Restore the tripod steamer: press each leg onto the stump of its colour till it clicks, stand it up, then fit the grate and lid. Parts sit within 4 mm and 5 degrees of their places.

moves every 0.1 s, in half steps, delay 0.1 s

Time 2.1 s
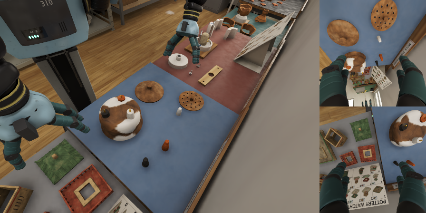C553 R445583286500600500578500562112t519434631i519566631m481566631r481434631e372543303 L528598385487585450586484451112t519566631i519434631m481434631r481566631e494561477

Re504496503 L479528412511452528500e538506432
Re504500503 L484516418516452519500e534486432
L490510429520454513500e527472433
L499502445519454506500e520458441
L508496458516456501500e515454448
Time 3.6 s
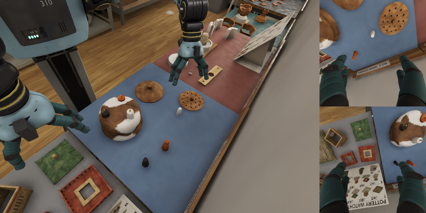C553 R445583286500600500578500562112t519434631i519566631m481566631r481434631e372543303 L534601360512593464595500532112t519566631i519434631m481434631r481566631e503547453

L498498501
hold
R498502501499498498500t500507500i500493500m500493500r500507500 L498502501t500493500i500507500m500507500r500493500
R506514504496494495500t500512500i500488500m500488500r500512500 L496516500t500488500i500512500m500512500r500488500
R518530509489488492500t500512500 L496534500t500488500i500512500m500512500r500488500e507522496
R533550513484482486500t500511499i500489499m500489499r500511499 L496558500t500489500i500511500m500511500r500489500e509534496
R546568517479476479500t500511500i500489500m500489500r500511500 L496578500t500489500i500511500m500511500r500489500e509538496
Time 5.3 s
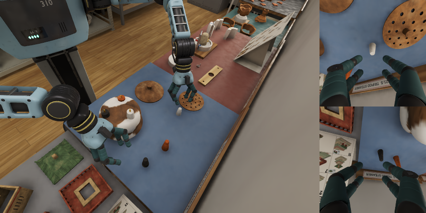C553 R476624294553582479536500593042t519471631i519530631m481530631r481470631e372563299 L533634360512593464595500532043t519529631i519470631m481470631r481530631e506559450

R537558513493478472500t500499500 Lt500493498i500513497m500513497r500487497
R526542507495484480500 Lt500504501i500497501m500497501r500503501
R513524505
R504510503499496494500
hold
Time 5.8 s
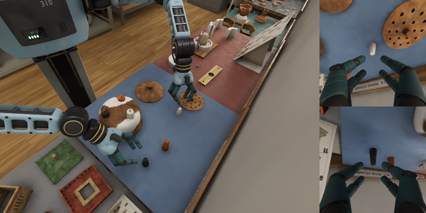C553 R485636297570570486520500598038t519473631i519527631m481527631r481473631e373574300 L533634360512593464595500532034t519526631i519476630m481476630r481524630e506559450

hold
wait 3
R496498500 L496496500
hold
hold
hold
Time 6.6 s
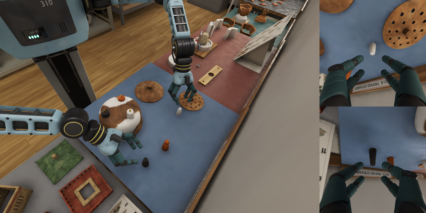C553 R485637297571569486520500598039t519472631i519528631m481528631r481472631e373575300 L533633360512593464595500532039t519528631i519473631m481473631r481527631e506559450

R498500501
R512512497
R526528494
R540544491
R548550490e562526541
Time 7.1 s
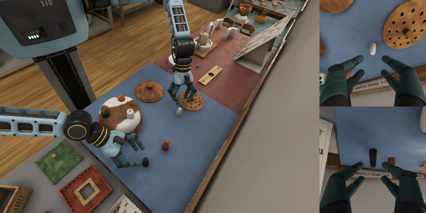C553 R489641296571570486519500598039t519472631i519528631m481528631r481472631e378577303 L533633360512593464595500532039t519528631i519473631m481473631r481527631e506559450

R545548491
R538538490
R526528494
R516518497
R508508498
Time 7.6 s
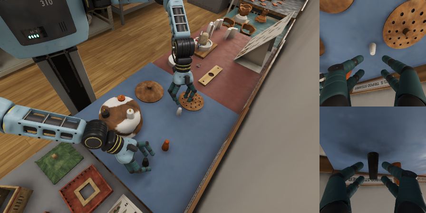C553 R497649294570570486519499598039t519472631i519528631m481528631r481472631e386581309 L533633360512593464595500532039t519528631i519473631m481473631r481527631e506559450

hold
hold
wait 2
Rt500512500i500488500m500488500r500512500
hold
Rt500512500i500487500m500487500r500513500
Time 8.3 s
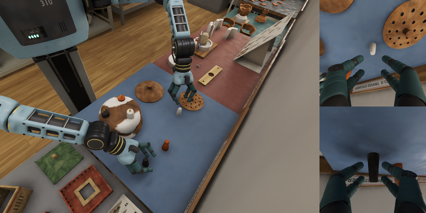C553 R498649294571569486520500598030t519477631i519523631m481523631r481477631e388583311 L533633360512593464595500532039t519528631i519473631m481473631r481527631e506559450

Rt500505499i500492498m500492498r500508498
Rt500518491i500471485m500473486r500527486
Rt500531480i500455465m500459467r500541467
Rt500536474i500450454m500457459r500543459
Rt500535476m500464465r500536465
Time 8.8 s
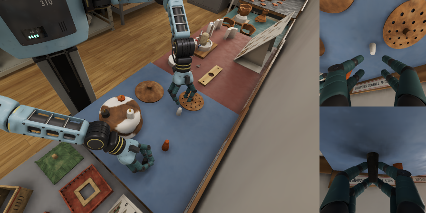C553 R498649294571569486520500598016t519485629i519517631m481505626r481495626e388583311 L533633360512593464595500532039t519528631i519473631m481473631r481527631e506559450

R495490503t500535476i500449453m500463464r500537464
R492474506t500535477
R484452512500498500500
R472430525500494500500
R459418538500490500500
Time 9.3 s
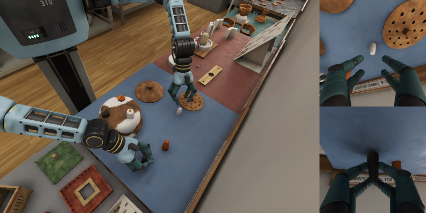C553 R497645295571569486519500598015t519486629i519517631m481504626r481496626e385578307 L533633360512593464595500532039t519528631i519473631m481473631r481527631e506559450

R447410551500486500500e438442455
R436410560500482500500e435438458
R429414568500480500500
R423420574500480500500
R420428577501480502500
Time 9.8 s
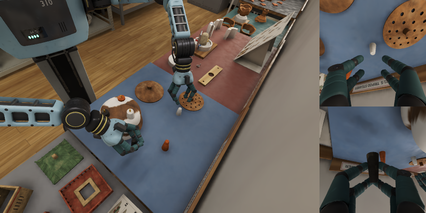C553 R487628305572569493510500600015t519486629i519517631m481504626r481496626e374568300 L533633360512593464595500532039t519528631i519473631m481473631r481527631e506559450

R416436579501480502500e433460482
R415442582503480501500e435466485
R414452584502480499500e437472489
R415460582502480499500e440480492
R423474574501482502500e451486495
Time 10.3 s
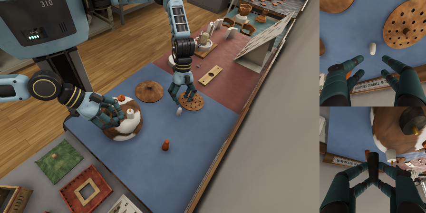C553 R469614322572569503496500600015t519486629i519517631m481504626r481496626e359561295 L533633360512593464595500532039t519528631i519473631m481473631r481527631e506559450

R435484563501484502500e461490497
R452492548501488502500
R468496531
R482498518
hold
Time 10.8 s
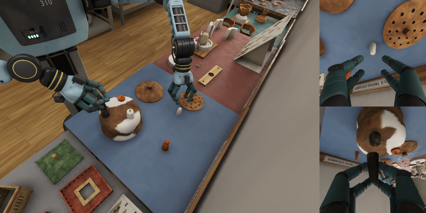C553 R457610334572569510486500599015t519486629i519517631m481504626r481496626e350559294 L533633360512593464595500532039t519528631i519473631m481473631r481527631e506559450

hold
Rt500534478i500449452
hold
hold
R500508500504498500500
R502518499507498501500
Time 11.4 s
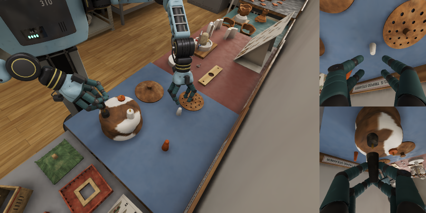C553 R456610335571569511485499599015t519485629i519517631m481504626r481496626e350559294 L533633360512593464595500532039t519528631i519473631m481473631r481527631e506559450

R501524497507500501500
R499524498
R500522500
R498522501502500499500
R498524501
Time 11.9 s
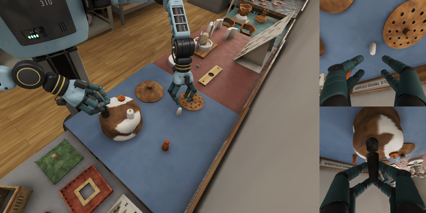C553 R457616335571569513485496599015t519485629i519517631m481504626r481496626e350562294 L533633360512593464595500532039t519528631i519473631m481473631r481527631e506559450

R496524502
R498524501
R498520501e506506499
R498518501
R501522502
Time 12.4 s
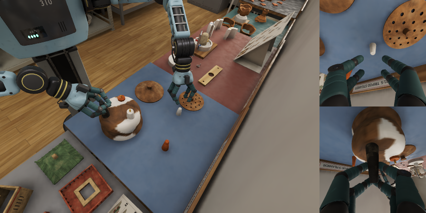C553 R457619335571569514485496599015t518485629i519517631m481504626r481496626e351564294 L533633360512593464595500532039t519528631i519473631m481473631r481527631e506559450

R502524499
R500524500t501536476i500450454
hold
hold
R500516500
R498508501
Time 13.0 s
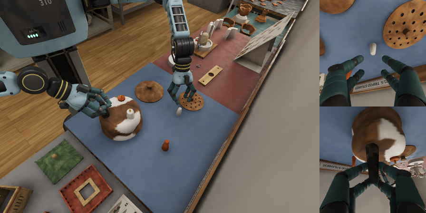C553 R457619335571569514485496599015t518485629i519517631m481504626r481496626e351564294 L533633360512593464595500532039t519528631i519473631m481473631r481527631e506559449

R496500500
R496494500
R496494500
hold
hold
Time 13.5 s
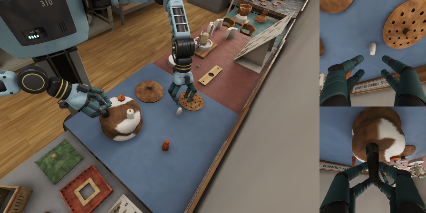C553 R457619335571570514485495599015t519486629i519517631m481504626r481496626e351564294 L533633360512593464595500532039t519528631i519473631m481473631r481527631e506559450

hold
hold
Rt500520490i500468482m500478485r500522485 L499520494502498499500
R496500502t499500500i500501500m500501500r500501500 L500540487
Rt500498500i500502500m500502500r500498500 L503560479
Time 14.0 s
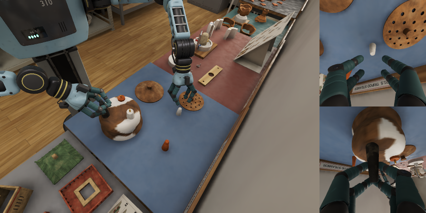C553 R457619335571569514485496599016t519485629i519517631m481505626r481495626e351564294 L533635359512593465595500532039t519528631i519473631m481473631r481528631e506559449

R496498500t500496500i500504500m500504500r500496500 L504568476
R491484500t500489501i500509500m500513502r500486502 L504564476
R482468495500496500500t500473501i500523499m500528504r500472504 L503554479
R469452486498488501500t500474501i500525499m500533504r500467504e461456502 L501538484
R455444473496476502500t500482500i500518499m500527502r500473502e442454504 L500524491
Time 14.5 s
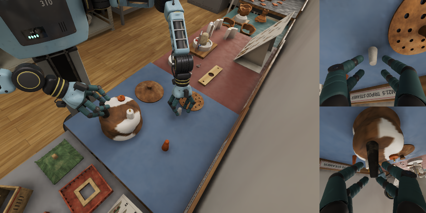C553 R455616334571569515484496599049t519467631i519532631m481523630r481478630e349563294 L535648354512593465595500532039t519528631i519472631m481473631r481528631e507562440

R444456454496462500500i500509500r500483501e426472508 L498512496
R438476437496450500500m500508500
R441506424495442498500r500496500
R446528422495438498500
R457542430496442495500
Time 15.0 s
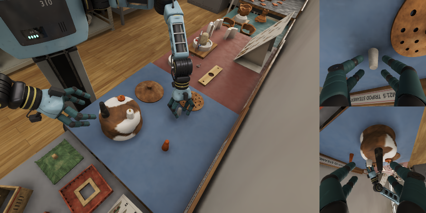C553 R443612321561571535450500587074t519455631i519545631m481544631r481456631e333562295 L535651353512593465595500532039t519528631i519472631m481473631r481528631e508564437

R465544442496450495500m500501500
R474536457496462497500
R481526471496472497500
R490516485497484499500
hold
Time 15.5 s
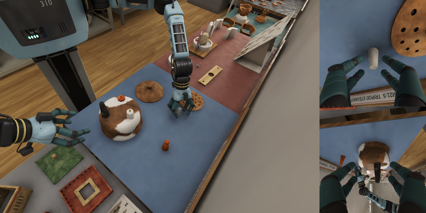C553 R437619312551570550428503569074t519455631i519545631m481545631r481455631e334568295 L535651353512593465595500532039t519528631i519472631m481473631r481528631e508564438

hold
hold
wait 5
Lt500488500i500512500m500512500r500488500
hold
Lt500488500i500512500m500512500r500488500
